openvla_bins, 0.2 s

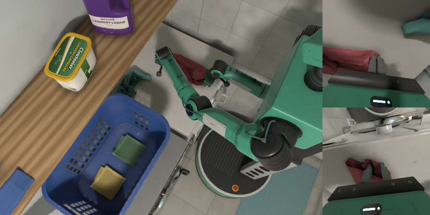R 271 -152 1538, -16 25 95, -51 81 -30, 26. L 29 -239 1557, 8 19 98, -86 -48 16, 3. Base. Camera 1403, -2 -36 -93

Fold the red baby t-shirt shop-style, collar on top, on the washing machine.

128 128 128 128 128 128 53 128 128 128 128 128 128 0 128 128 128
